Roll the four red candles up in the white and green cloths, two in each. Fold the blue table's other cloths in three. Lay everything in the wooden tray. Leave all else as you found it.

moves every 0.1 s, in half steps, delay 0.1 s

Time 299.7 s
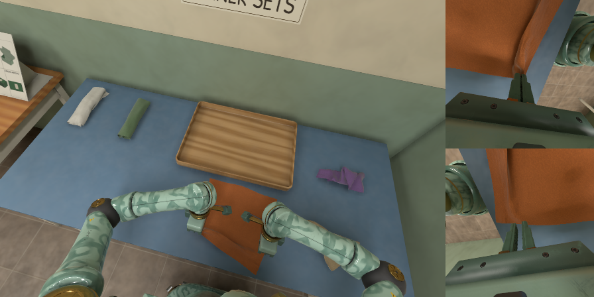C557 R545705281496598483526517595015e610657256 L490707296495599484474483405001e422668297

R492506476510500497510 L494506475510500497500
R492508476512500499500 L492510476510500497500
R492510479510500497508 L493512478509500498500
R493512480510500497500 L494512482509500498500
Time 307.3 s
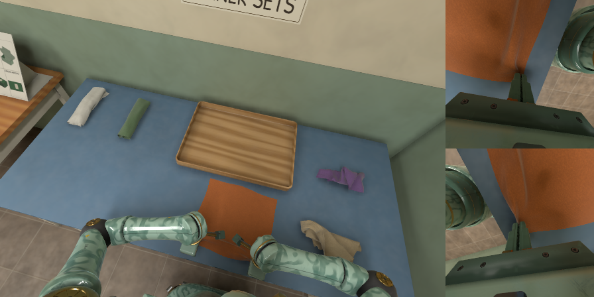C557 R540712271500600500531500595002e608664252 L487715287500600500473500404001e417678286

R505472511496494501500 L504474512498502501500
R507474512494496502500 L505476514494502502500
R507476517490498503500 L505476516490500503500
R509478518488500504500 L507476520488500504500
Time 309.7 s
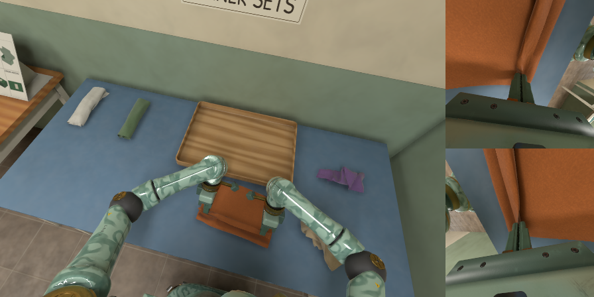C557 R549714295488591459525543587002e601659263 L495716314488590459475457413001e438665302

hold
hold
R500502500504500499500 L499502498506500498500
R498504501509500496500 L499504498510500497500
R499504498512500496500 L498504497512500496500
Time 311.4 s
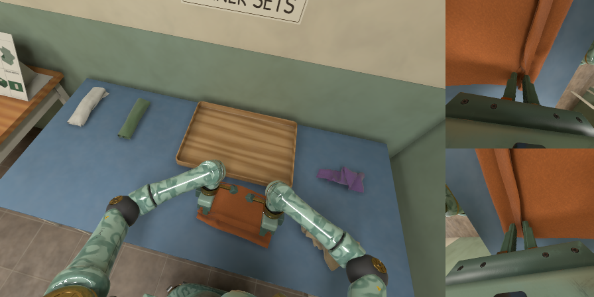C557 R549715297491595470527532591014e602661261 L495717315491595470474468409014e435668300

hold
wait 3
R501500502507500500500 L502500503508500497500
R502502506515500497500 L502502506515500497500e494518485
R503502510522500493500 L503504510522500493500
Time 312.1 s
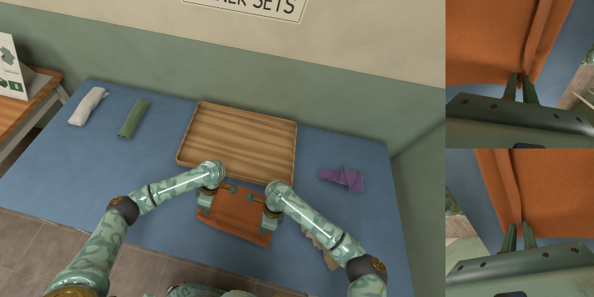C557 R549715297492596473527528592014e603661260 L495717315492596473473472408014e435670298

R503502515527500493500 L505504516527500493500
R505502516527500493500 L504502519527500493500
R507500520522500493500 L507500520522500493500
R507498522518500494500 L507498522518500494500
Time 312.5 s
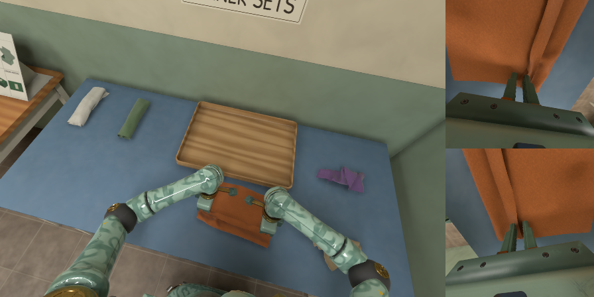C557 R550716300497600491528509596014e605663257 L496718319497600491472491404014e433674294

R507498522516500495503 L507498522516500495503
R505498521 L505496521510500497500
R505496516504500499504 L505496516504500499504
R505492516500500500500 L503492515
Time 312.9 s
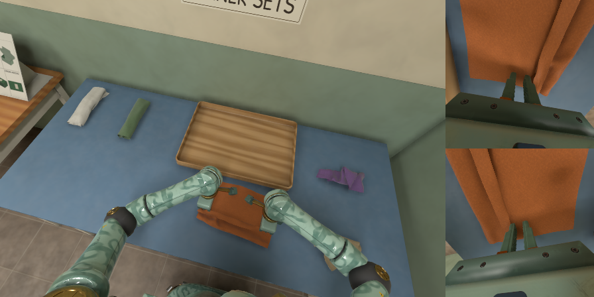C557 R551715305500600500528500596014e604663257 L498717324500600500472500404019e434675294

R503488515500500500506 L505488514
R503484515 L504484512
R503484515 L503484510500500500503
R503486510 L502486509
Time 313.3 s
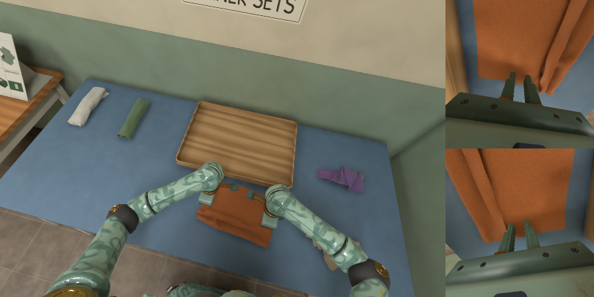C557 R552713309500600501528499596020e604661259 L499715327500600501472501404022e435673296

R502490506 L502488506
hold
R500496500
L500500500
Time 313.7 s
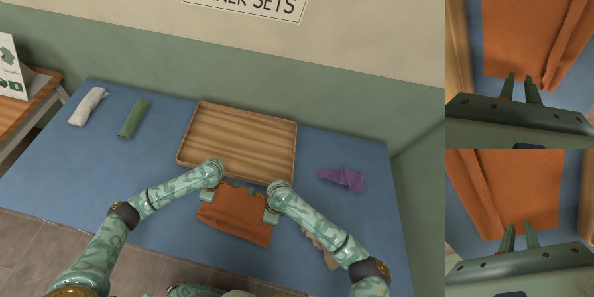C557 R553711310500600501528500596020e604660260 L499713328500600501472501404022e435672297

hold
R501498502500500500504 L500498500500500500503
R503494508e494504502 L502494506
R505492516500500500504 L503490515500500500503
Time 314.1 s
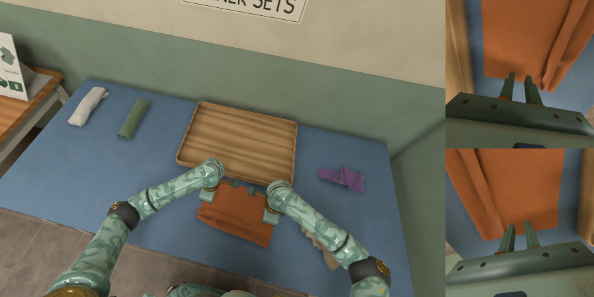C557 R553711310500600501528500596024e603660260 L499713328500600501472501404025e436671297

R507490527 L506490525
R509490536499500498504 L508490531500500500505e523494508
R509492536 L509492533
R511498532 L509496533
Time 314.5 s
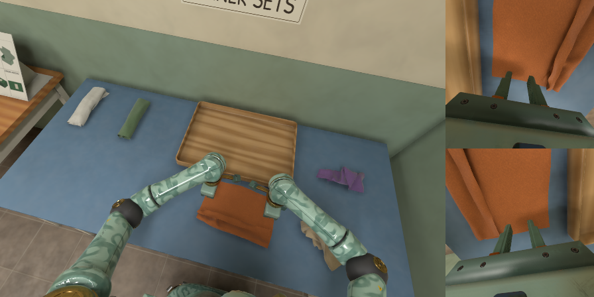C557 R555709317500600500528500596032e601659263 L501711334500600500472500404033e440670299

R510504530500500500500 L509504533
R509512526 L509512528
R507518520 L505516524
R504518512 L505514516
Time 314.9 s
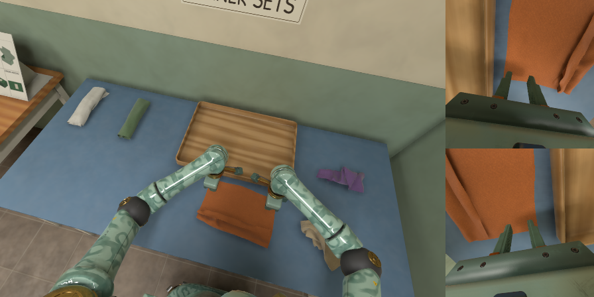C557 R557710323500600499528501596032e598660265 L503713340500600500472500404033e445668300

R504508505 L503508508
R501500502
hold
hold
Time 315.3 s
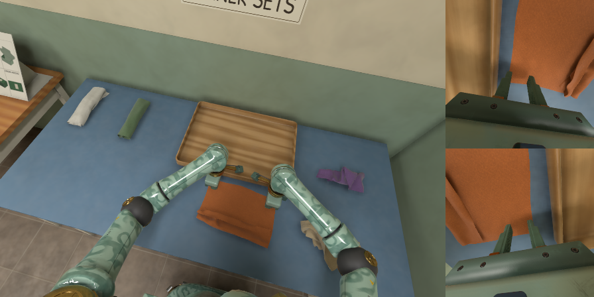C557 R557712325500600500528500596032e597660265 L503715342500600500472500404033e446668300

R499502488 L496502488
R497504475 L492504476
R494506462 L489506461
R496508454 L484508452499498498500
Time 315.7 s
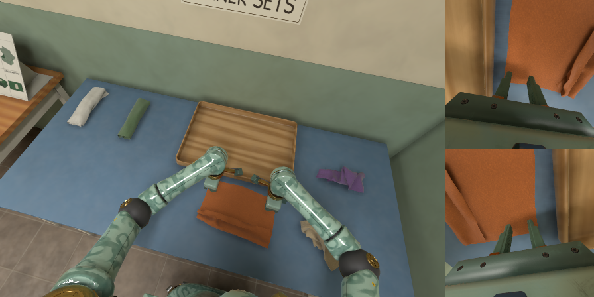C557 R557713320500600500528500596032e600661263 L502716337500600500472500404033e442671298

R495508449 L484510447
R495508449 L484510447
R496508458500500500500 L488508457
R498506470 L492504469e488512487
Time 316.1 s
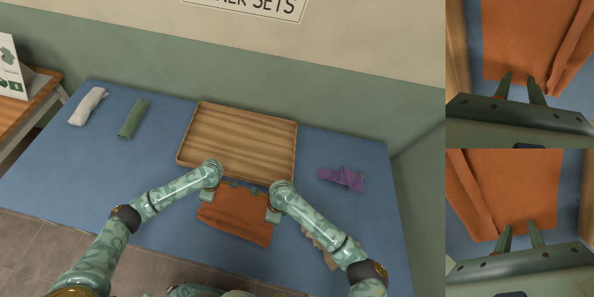C557 R556715310500600500528500596032e604663257 L498718327501600500473501404033e435675294

R498502484 L495502484
R498500494
hold
hold
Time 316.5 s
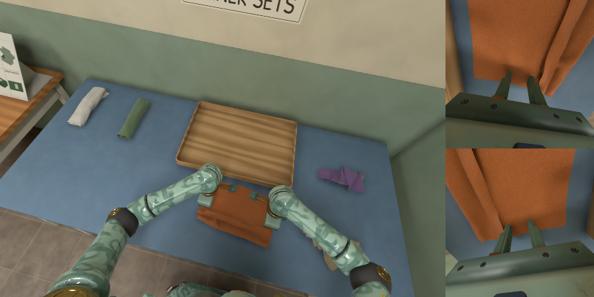C557 R555716308500600500528500596032e605663257 L498718325501600500473500404033e434676293

hold
R500502500 L499502498
R500504500 L499504498
R500506500 L500506500
R500504500 L500504500
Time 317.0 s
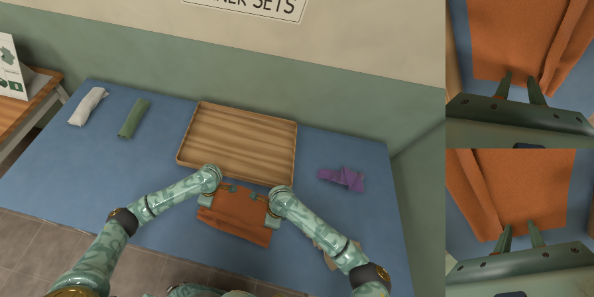C557 R555716308500600500528500596032e605663256 L498719325501600500473500404033e434676293

R502504499 L500504500
R500506497 L500504500
R499506498 L500506500
R499506498500500500496 L500506500500500500494
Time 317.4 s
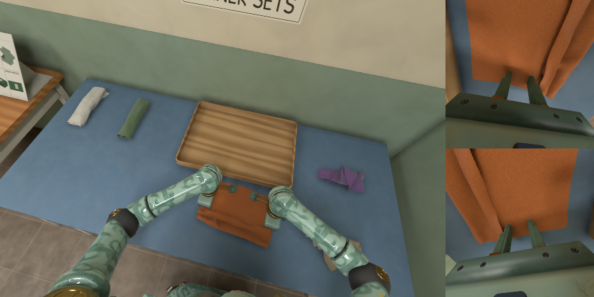C557 R555717308500600500528500596032e605664256 L498719325501600500473500404033e435676293

hold
R500508500500500500497
R500506500 L500504500
hold
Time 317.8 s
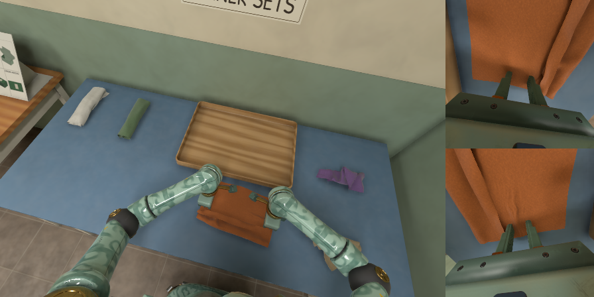C557 R555717308500600500528500596026e605664256 L498719325500600500473500404028e435676293

L500504500
R500504500500500500496 L500504500500500500495
hold
hold
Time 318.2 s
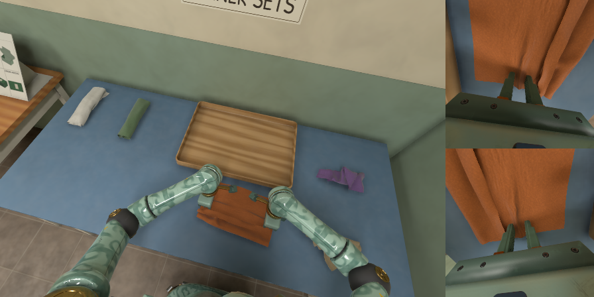C557 R555717308500600500528500596022e605664256 L498719325500600499473500404022e435676293

R502506499
hold
L500506500
hold
L500504500500500500497
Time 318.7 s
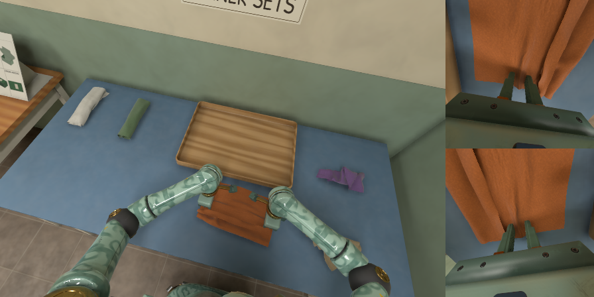C557 R555717308500600500528500596022e605664256 L498719325500600499473500404022e435676293

L500504500500500500490
hold
L500504500502500499509
R500504500
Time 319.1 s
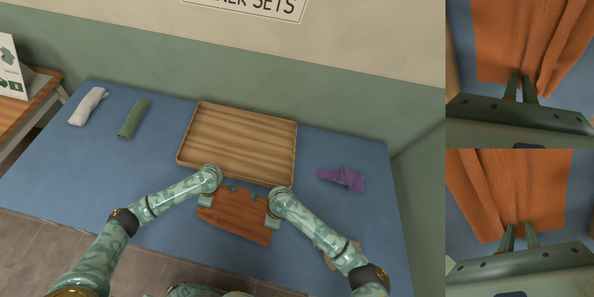C557 R555717308500600500528500596022e605664256 L498719325501600500473500404016e435676293

hold
R502506499 L499506498
R502506499500500500496 L499506498500500500495
hold
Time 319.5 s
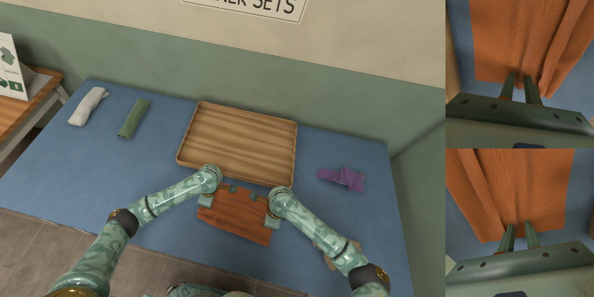C557 R555717308500600500528500596018e605664256 L498719325501600500473500404020e435676293

R500506500500500500497 L500504500
hold
R500506500500500500496 L500506500500500500494
hold
